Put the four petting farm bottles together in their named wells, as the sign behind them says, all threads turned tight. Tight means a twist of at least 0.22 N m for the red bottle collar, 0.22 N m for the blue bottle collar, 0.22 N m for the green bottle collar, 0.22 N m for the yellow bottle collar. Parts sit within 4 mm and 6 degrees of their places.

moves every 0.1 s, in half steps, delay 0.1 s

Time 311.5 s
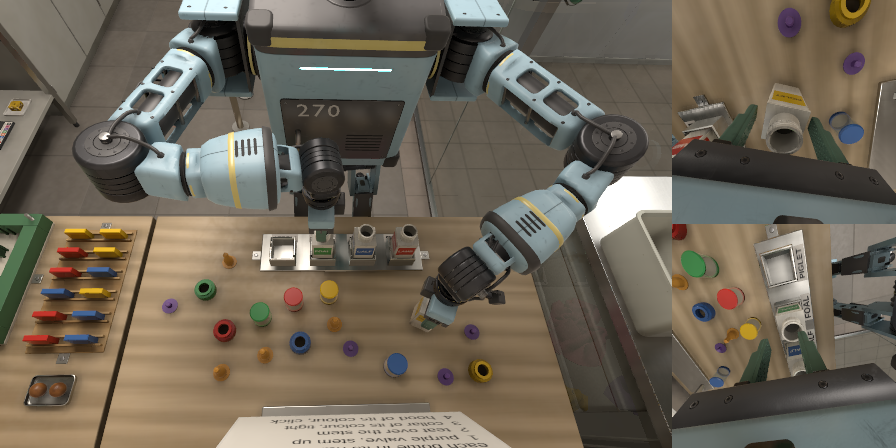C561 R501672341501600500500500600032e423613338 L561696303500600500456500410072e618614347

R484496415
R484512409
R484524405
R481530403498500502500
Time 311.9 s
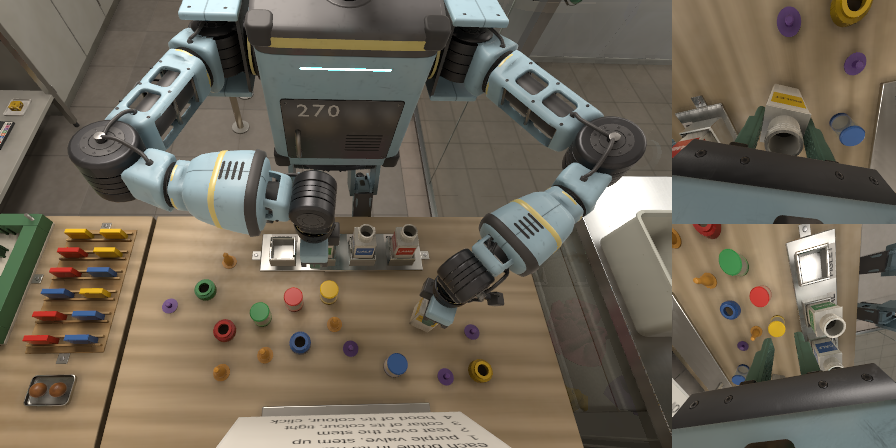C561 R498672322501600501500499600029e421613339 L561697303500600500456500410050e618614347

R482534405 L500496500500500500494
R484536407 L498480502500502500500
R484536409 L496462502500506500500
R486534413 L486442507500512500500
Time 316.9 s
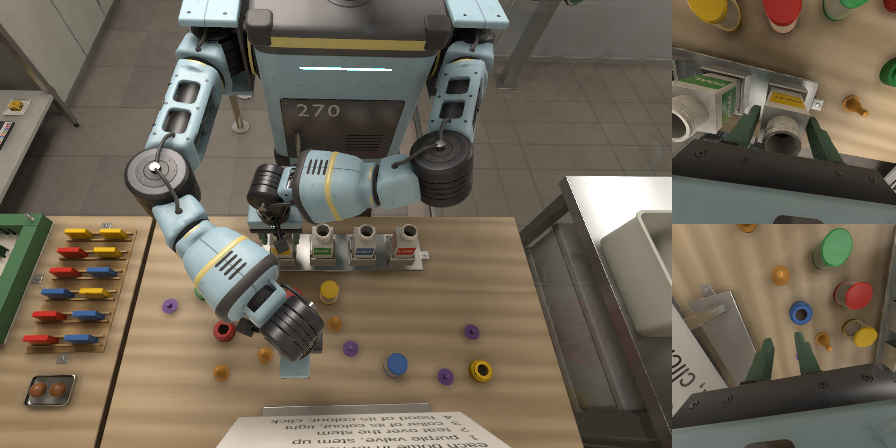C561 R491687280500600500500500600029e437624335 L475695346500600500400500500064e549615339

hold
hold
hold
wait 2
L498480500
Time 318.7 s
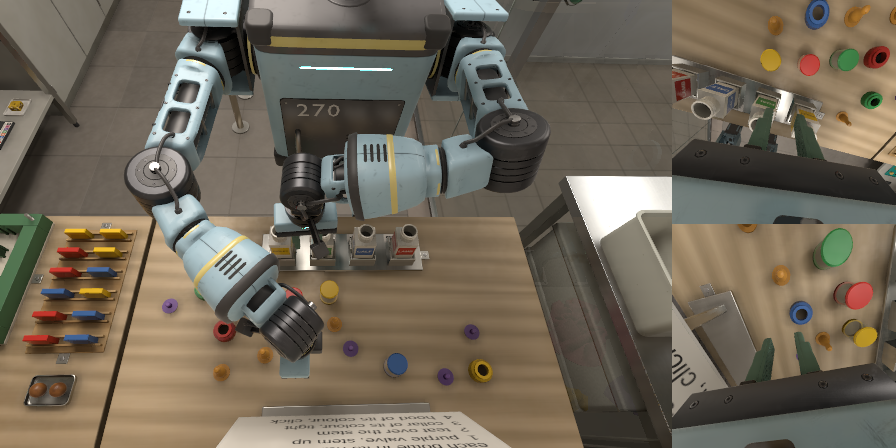C561 R491687280500600500500500600029e437623335 L494671330500600500400500491031e570601336

L577532438500492500500
L579534436500492498500
L577532436500494498500
L577532438500492500500
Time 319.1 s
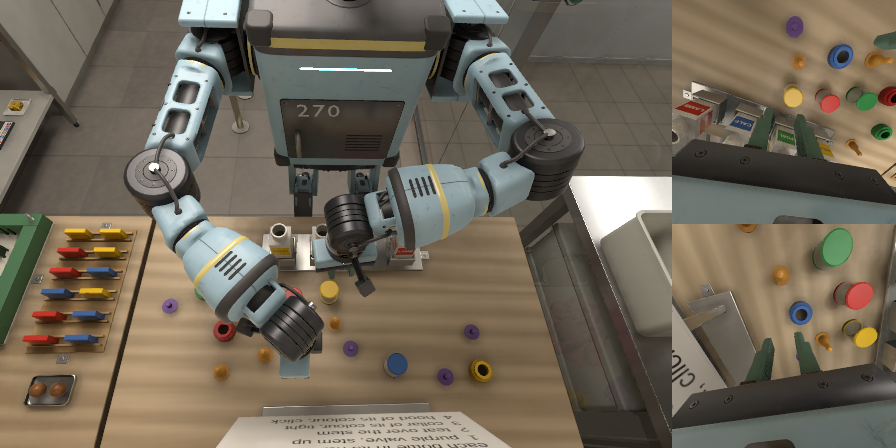C561 R491687280500600500500500600029e436624335 L512678316500600500401500485031e585606336

L577534438500492500500e546518508
L577532436498492500500e540516508
L577532436498492500500e536520508
L579534438500492500500e530524507
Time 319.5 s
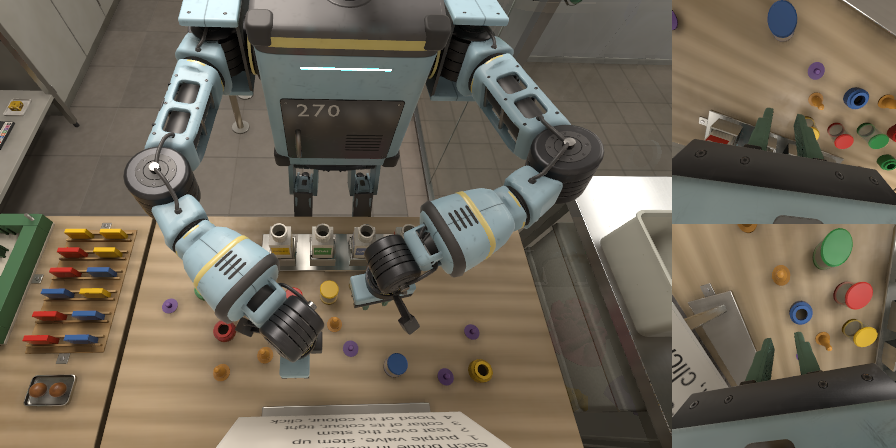C561 R491687280500600500500500600029e437623335 L529686302500600500402500480031e595611337

R502502500 L577532438500492500500e524524507
R514508503 L577532436500492500500e518524505
R528518507 L577532436500492500500
R547528512 L577534438498492498500
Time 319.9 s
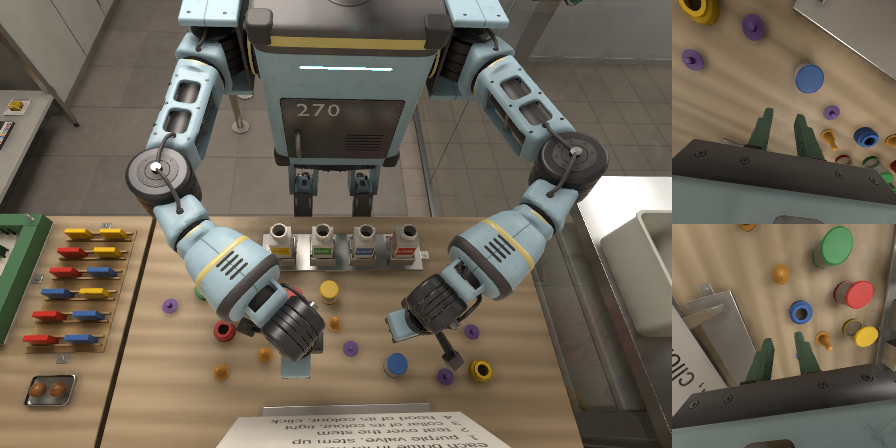C561 R492688280500600500500500600029e438624335 L547693288500600501404500474031e601616339

R561534515 L575532440498494498500
R569540517 L566526447500494500500
R571544517 L556524453500494500500
R563540515 L538524466498496500500
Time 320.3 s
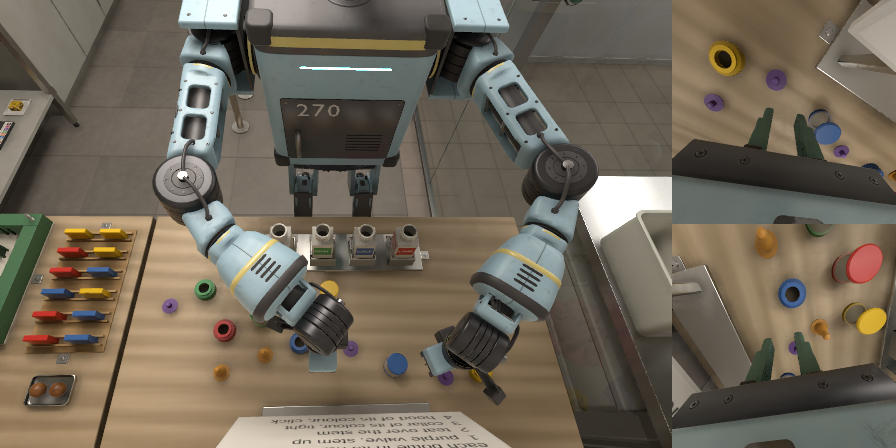C561 R504695284500600500500500600029e447628335 L563700275500600501405500468031e601623339

R551534514 L525522479
R537528510 L510514490
R522524507 L502508498
R508518502
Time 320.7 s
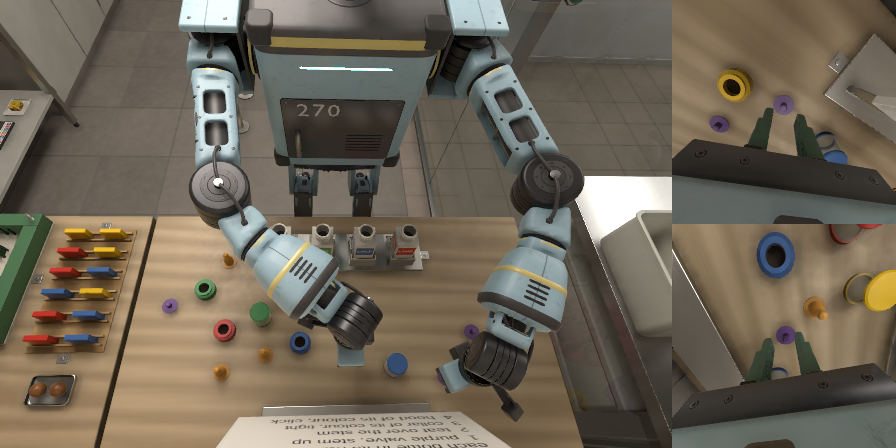C561 R516703287500600500500500600029e458633336 L569705270500600500406500467031e598627338

R502510500
hold
hold
hold
R504514500
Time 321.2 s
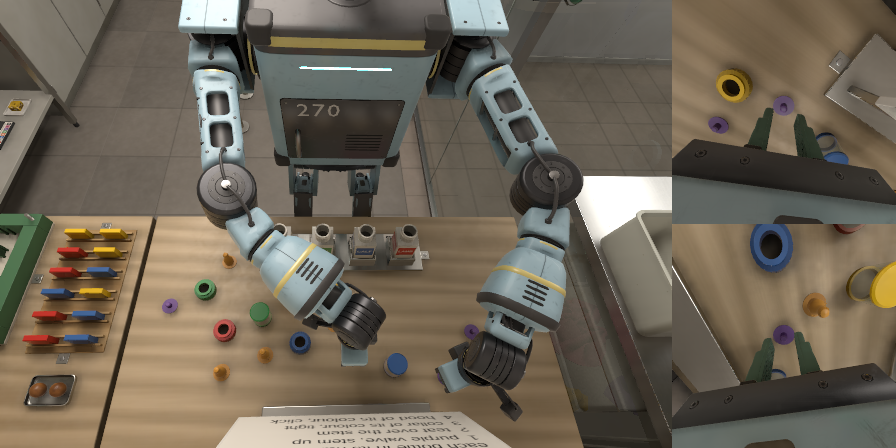C561 R517706287500600500500500600029e460634336 L569705270500600500406500467031e598628339

R508528498
R510534498
R508530498
R504524500
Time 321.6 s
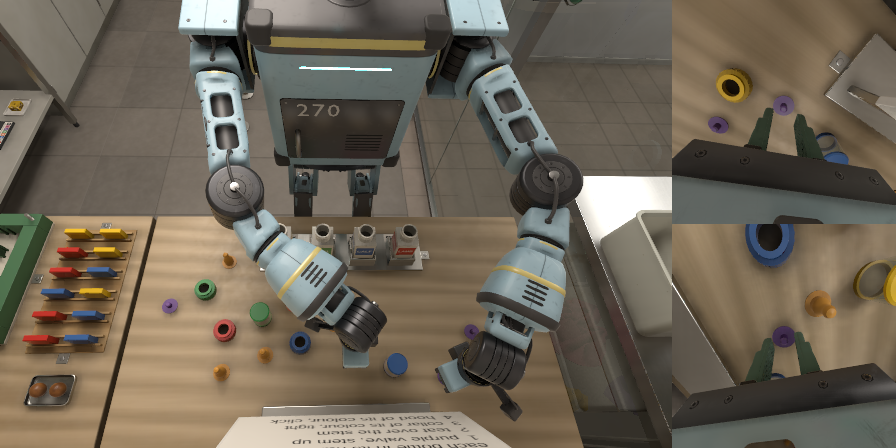C561 R519710287500600500500500600029e463637338 L569705270500600500406500467031e598628339

R502516500
R498510500
R498504500
hold
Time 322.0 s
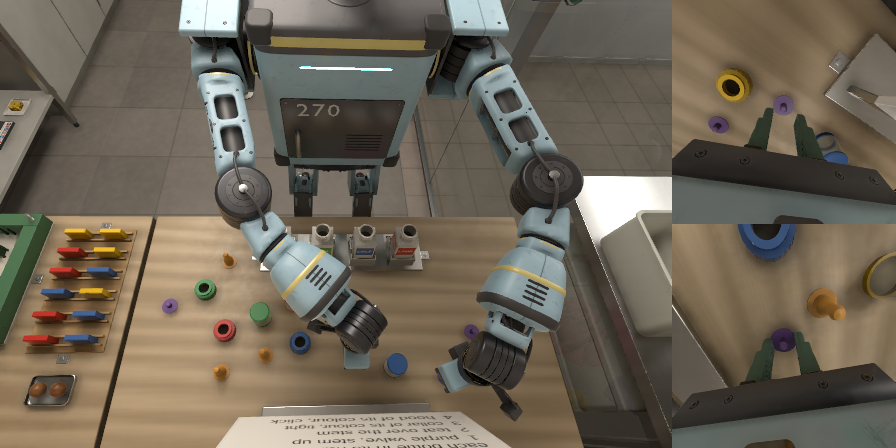C561 R519714286500600500500500600029e465639339 L569705270500600500406500467031e598627339

R498502500500500500479
L500500498
hold
hold
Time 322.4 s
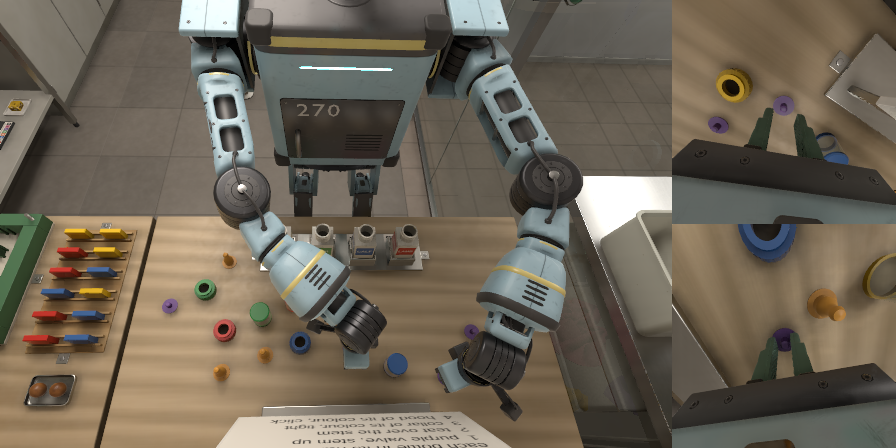C561 R519714286500600500500500600013e465639338 L569705270500600500406500467031e598628339

L500500500
hold
R500504500500500502497
hold
R500504500500500500500
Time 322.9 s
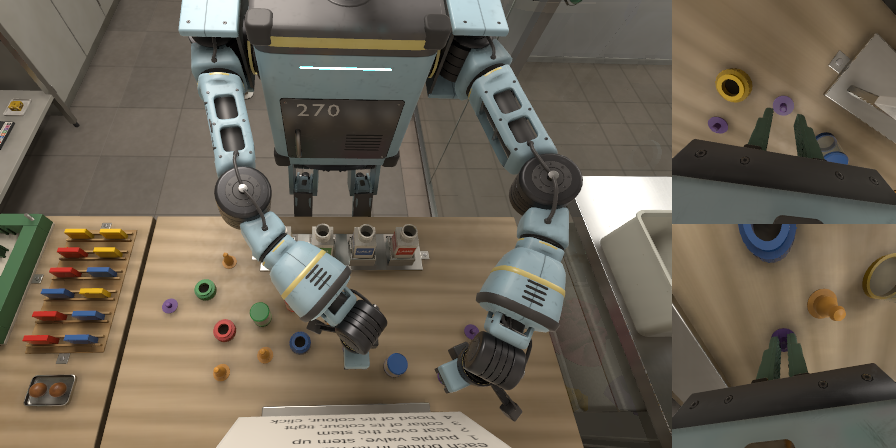C561 R519714286500600500500500600011e465639339 L569705270500600500406500467031e598628338

hold
hold
R500484502
R498462504
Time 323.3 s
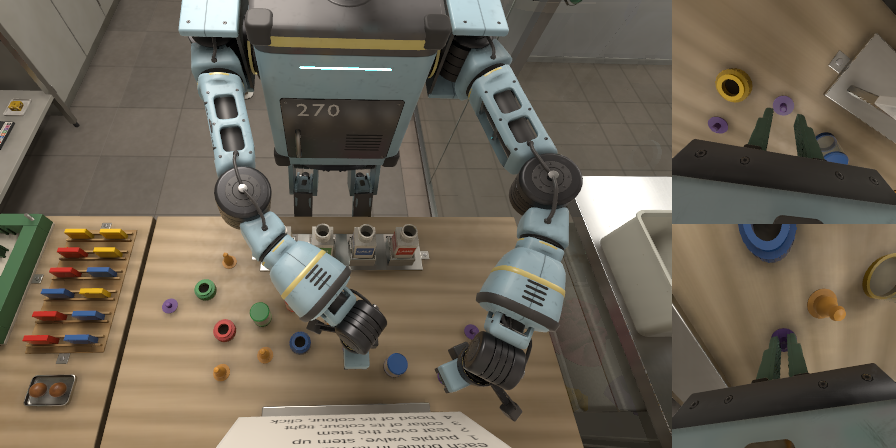C561 R519714287500600500500500600011e465639339 L569705270500600500406500467031e598628339

R496438510
R495424524
R488420545
R483424561
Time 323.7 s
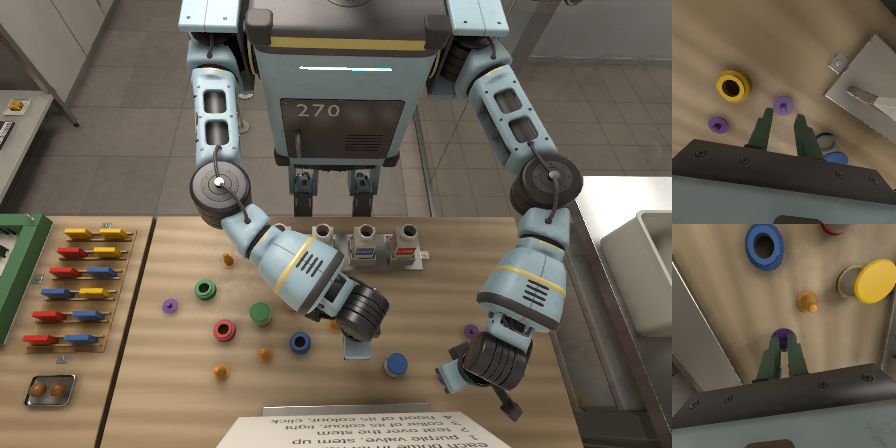C561 R518700291500600500500500600011e458632336 L569705270500600500406500467031e598628338

R479434573
R478442581e434458499
R476450587
R476458591
